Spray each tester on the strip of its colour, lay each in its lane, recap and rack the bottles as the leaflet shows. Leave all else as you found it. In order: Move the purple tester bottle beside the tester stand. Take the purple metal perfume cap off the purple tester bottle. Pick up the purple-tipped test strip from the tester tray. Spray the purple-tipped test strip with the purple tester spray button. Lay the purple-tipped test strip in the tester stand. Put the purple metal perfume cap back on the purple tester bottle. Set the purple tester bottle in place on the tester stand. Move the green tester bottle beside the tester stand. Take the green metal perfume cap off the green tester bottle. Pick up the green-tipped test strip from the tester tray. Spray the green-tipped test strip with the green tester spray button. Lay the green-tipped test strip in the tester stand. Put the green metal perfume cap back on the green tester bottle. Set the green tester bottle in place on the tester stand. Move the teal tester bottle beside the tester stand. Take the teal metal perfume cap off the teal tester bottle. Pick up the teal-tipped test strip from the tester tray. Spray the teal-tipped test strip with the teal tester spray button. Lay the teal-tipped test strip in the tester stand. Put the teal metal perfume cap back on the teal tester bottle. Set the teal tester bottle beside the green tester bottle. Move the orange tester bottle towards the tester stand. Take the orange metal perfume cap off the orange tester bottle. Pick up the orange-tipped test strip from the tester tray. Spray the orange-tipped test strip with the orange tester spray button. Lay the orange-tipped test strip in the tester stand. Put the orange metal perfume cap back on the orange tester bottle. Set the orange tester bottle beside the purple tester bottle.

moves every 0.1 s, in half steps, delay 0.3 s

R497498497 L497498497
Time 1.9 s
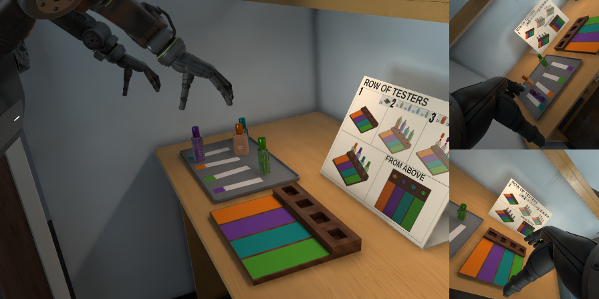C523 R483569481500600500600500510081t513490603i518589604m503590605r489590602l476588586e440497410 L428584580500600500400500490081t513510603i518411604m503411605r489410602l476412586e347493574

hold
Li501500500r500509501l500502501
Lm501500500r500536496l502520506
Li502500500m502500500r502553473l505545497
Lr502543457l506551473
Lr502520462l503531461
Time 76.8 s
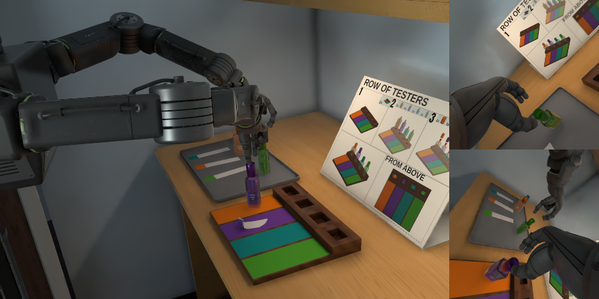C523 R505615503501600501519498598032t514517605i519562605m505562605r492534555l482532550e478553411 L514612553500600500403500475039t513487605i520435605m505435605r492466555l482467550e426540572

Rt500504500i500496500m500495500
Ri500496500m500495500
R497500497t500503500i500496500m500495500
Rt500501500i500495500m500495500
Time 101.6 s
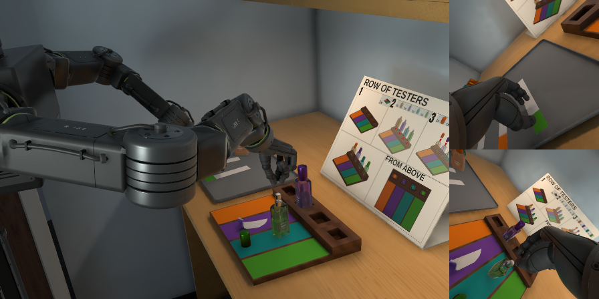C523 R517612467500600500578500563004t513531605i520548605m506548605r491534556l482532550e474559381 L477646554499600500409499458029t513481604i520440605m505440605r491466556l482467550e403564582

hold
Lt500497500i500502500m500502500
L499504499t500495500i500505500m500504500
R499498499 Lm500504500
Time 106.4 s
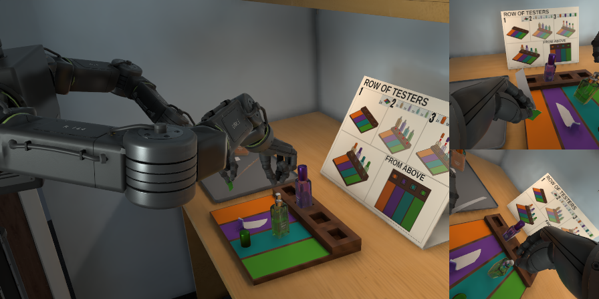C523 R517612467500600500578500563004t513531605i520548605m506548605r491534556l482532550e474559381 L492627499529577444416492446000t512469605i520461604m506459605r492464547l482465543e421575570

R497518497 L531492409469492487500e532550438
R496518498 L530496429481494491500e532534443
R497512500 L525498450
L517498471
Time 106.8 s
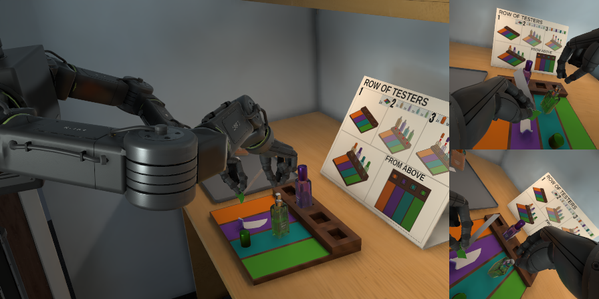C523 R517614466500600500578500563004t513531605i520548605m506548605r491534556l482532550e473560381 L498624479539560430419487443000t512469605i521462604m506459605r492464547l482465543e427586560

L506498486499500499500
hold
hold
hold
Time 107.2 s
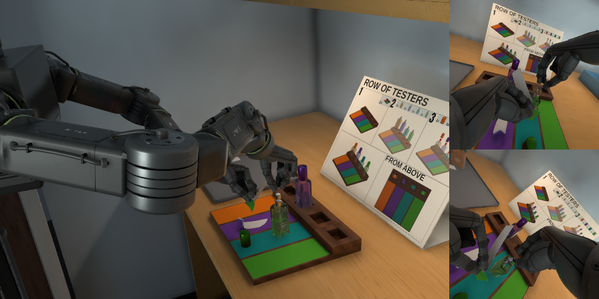C523 R517616466500600500578500563004t513531605i520548605m506548605r491534556l482532550e473561381 L502624470542554427419486443000t512469605i521462604m506459605r492464547l482465543e430589554

hold
hold
hold
hold
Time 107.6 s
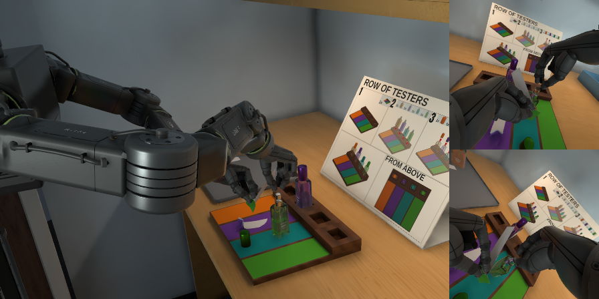C523 R517616466500600500578500563004t513531605i520548605m506548605r491534556l482532550e473561381 L502624470542554427419486443000t512469605i521462604m506459605r492464547l482465543e430589554

hold
L499500501
hold
hold
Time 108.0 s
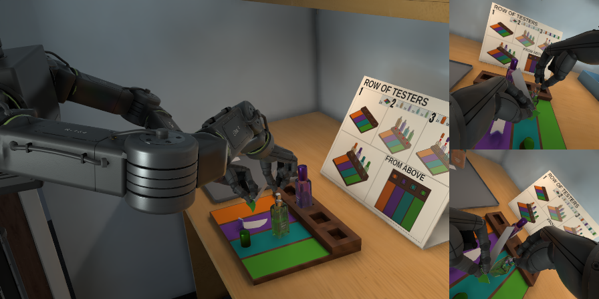C523 R517616466500600500578500563004t513531605i520548605m506548605r491534556l482532550e473561381 L502624470542554427419486443000t512469605i521462604m506459605r492464547l482465543e430589554

hold
R497506503t500505500i500495500m500496500
R497514503
R497524503t500505500i500494500m500495501
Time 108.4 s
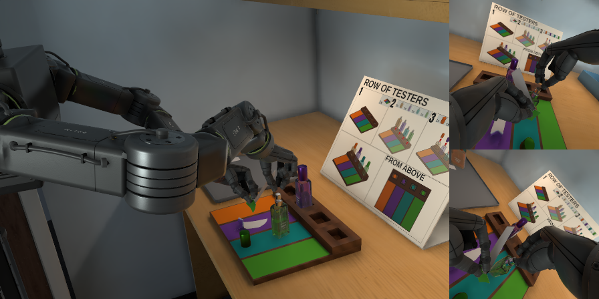C523 R517616466500600500578500563004t513531605i520548605m506548605r491534556l482532550e473561381 L503624470542554427419486443000t512469605i521462604m506459605r492464547l482465543e430589554

R497528500t500504499i499497499m499499500l500500499
R497526500t501511496i498494498m499495498r500500498l500500498
R496522498t501514495i498493497m499495497
R499518499r500500497l501500498
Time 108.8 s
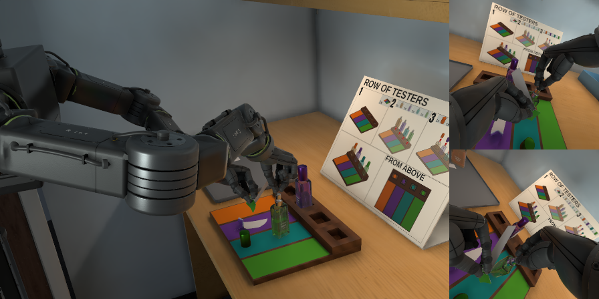C523 R517618467500600500578500563000t513535605i520543606m506544606r491534556l482532550e473562382 L503624470542554427419486443000t512469605i521462604m506459605r492464547l482465543e430589554

Rt502513495m500495498l501500498
R501510499t502513495i498494498r500500498
R500504500r500500498l500500499 L501500501
R499484499t501508497i499497499m500498499r500500499
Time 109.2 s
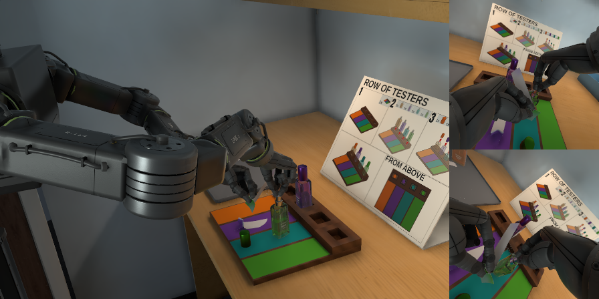C523 R517620467500600500578499563000t512537604i520541605m505542604r491534553l482532548e473563382 L502624470542554427419486443000t512469605i521462604m506459605r492464547l482465543e430589554

R499464499t501497499i500505500m500505500r500500502l500500501e503478497
R500454500t500491500i501508500m500509501r500499502e504472499
R497454500t500490500i500506499m500508500r500500502
R496468498i500506500m500505501r500500502l500500502
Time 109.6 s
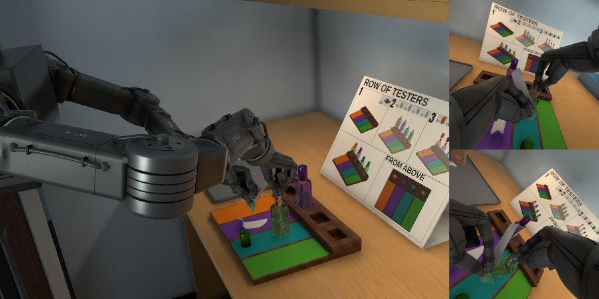C523 R517619467500600500578500563000t512537604i520542606m505543605r492534552l482533547e473562382 L503624470542554427419486443000t512469605i521462604m506459605r492464547l482465543e430589554

hold
hold
R499498501
R499498501
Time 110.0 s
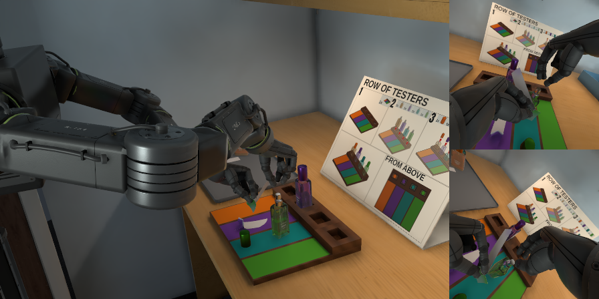C523 R517612467500600500578500562010t512528604i520550605m505551605r492533554l482532549e474558381 L503624470542554427419486443000t512469605i521462604m506459605r492464547l482465543e430589554

hold
R500498494t500494500i500506500m500506500 L494494503
R502498485t500489500i500511500m500511500 L493486507
R509498462500502500500t500488500i500513500m500513500 L490474512503500500500
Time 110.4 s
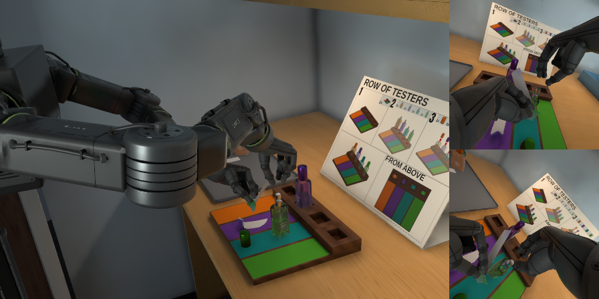C523 R517612467500600500578500563012t513527604i520551605m505551606r492533555l482532550e474558381 L503624470542554427419486443000t512469605i521462604m506459605r492464547l482465543e430589554

R515498434500506500500 L485462516504500502500
R525498406500508500500i500504500 L487458507513502505500
R533498385500508500500e465490429 L493466487522504509500e539460489
R538498373499508499500e460488428 L502478460532506514500e561458460
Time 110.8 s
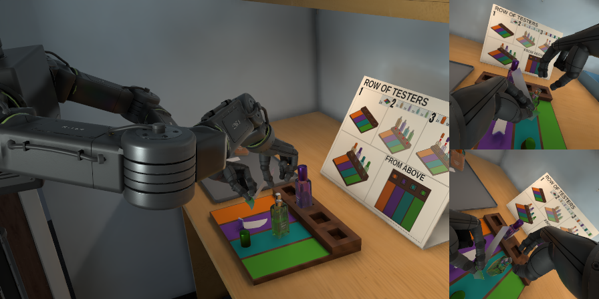C523 R518612463500600500578500562034t513516604i520563605m505563606r492533555l482532550e472558377 L502622472542555428419486443000t512469605i521462604m506459605r492464547l482465543e430587556

R538498367500508500500e457488430 L508488438540508517500e576458432
R537498366500508500500e456490435 L511492427545508519500e580460410
R537498366500510500500 L513494420545510519500e579456397
R536496368500510500500 L513494417545510519500e578438387
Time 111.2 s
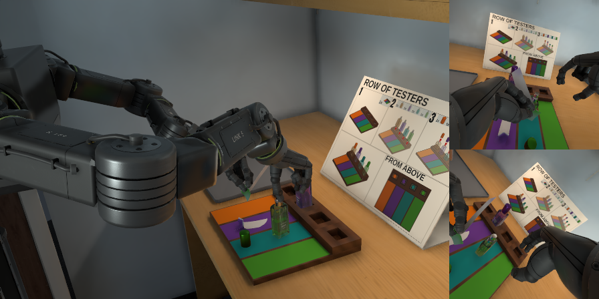C523 R524612444500600500581500558039t512514604i520565605m505566606r492533555l482532550e465556364 L501617469537566435419489443000t512469605i521462604m506459605r492464547l482465543e438581551

R536496368499508499500 L513494417545510519500e573420378
R536496371499508499500 L512494421545508519500e563406371
R535496375499508499500 L511494427545508519500e548406366
R530496391499508501500 L511504438540506517500e529434375
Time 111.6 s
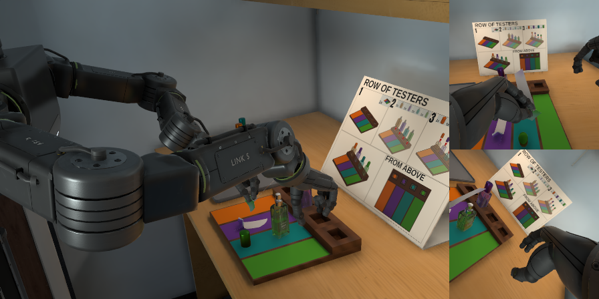C523 R531611421500600501584499554039t512514604i520565605m505566606r492533555l482532550e458555355 L503617456525584452416494446000t512469605i521462604m506459605r492464547l482465543e451571533

R525496415499508501500 L506522454535506514500e511472400
R515498445 L503550470524504511500e499520425
R507498472499504499500 L501578486e486568458
L499588496e480590478
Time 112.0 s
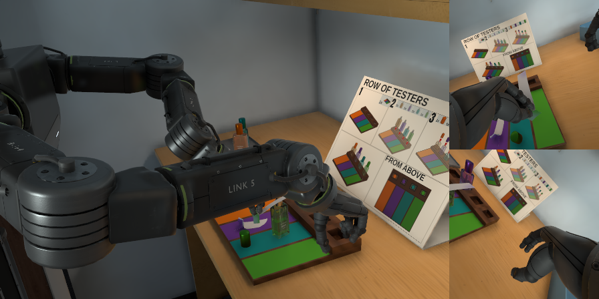C523 R537611400500600500586500550039t512514604i520565605m505566606r492533555l482532550e454555350 L505618444514596475414499448000t512469605i521462604m505459605r492464547l482465543e458559512

L497576503e478586491
L497552503e480562496
L497526503500500497500
R497498500
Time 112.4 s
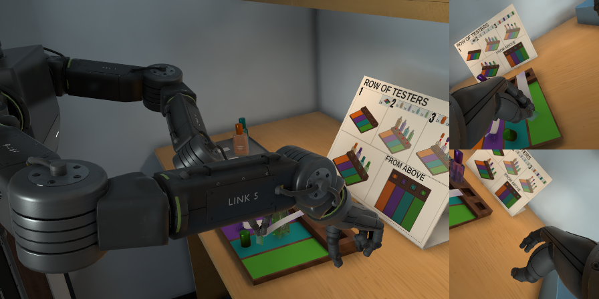C523 R539611395500600500588500548039t512514604i520565605m505566606r492533555l482532550e453555349 L506630441509598482414499450000t512469605i521462604m505459605r492464547l482465543e455571507

L497502503
hold
hold
hold
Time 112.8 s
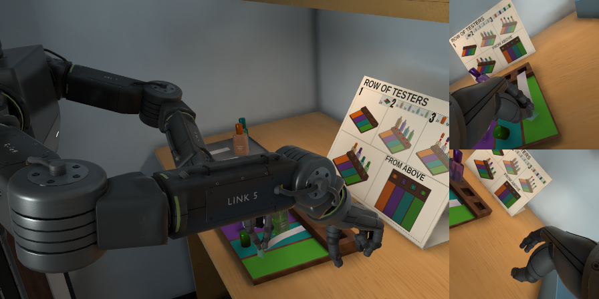C523 R539611395500600500588500548039t512514604i520565605m505566606r492533555l482532550e453555349 L506635441510598482414500450000t512469605i521462604m505459605r492464547l482465543e454575506

hold
hold
R497498503
R497496506
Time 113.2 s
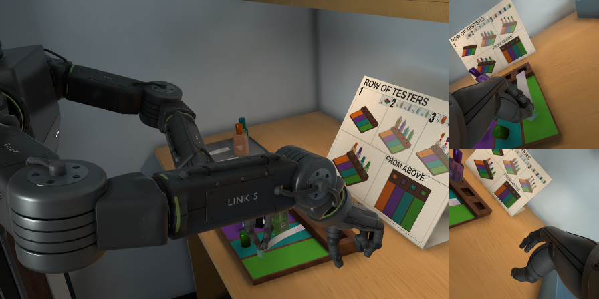C523 R539611394500600500588500548039t512514604i520565605m505566606r492533555l482532550e453555349 L506635442510598482414500450000t512469605i521462604m505459605r492464547l482465543e454575507

hold
hold
hold
L497512500500502500500e493516498
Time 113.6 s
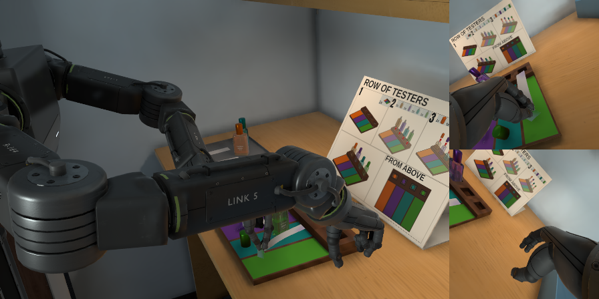C523 R539611395500600500588500548039t512514604i520565605m505566606r492533555l482532550e453555350 L506635442510598482414500450000t512469605i521462604m505459605r492464547l482465543e454575507

L497526500500506500500e487532498
L501536501e485536495
L507538505e483536494
L510532507e485532492
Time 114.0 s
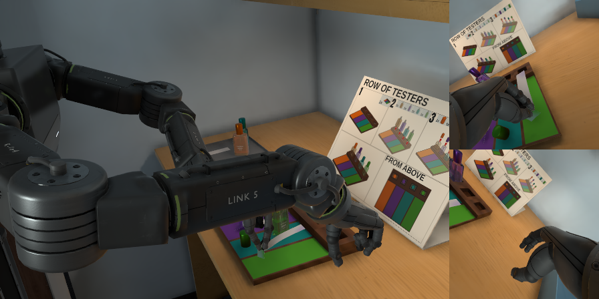C523 R539611395500600500588500548039t512514604i520565605m505566606r492533555l482532550e453555350 L506637441510598482413500450000t512469605i521462604m505459605r492464547l482465543e453577506

L508526506m499507496e486528494
L504516504t502490496i499499500m500499498r500501501l500500501
Lt501506499i500485502m500486500r500501503l501501504
L494500500t501517500i500477502m500481501r500502507l501503505
